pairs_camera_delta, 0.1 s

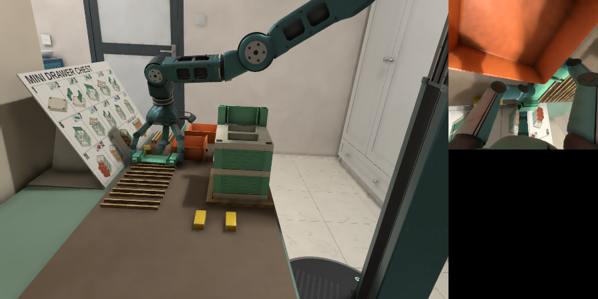R -189 17 788, -6 100 -1, -4 -1 -100, 94, tips 0 14 135, 64 37 152, -68 39 151. Base. Camera 345, 5 -93 -38

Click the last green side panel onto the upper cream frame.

position x=+0 y=-1 z=+0 grip=-15 thumb thumb_x=+0 thumb_y=+0 thumb_z=+0 index index_x=-9 index_y=-5 index_z=+2 middle middle_x=+10 middle_y=-6 middle_z=+2 | base forward=+0 left=+0 turn_left=+0.0
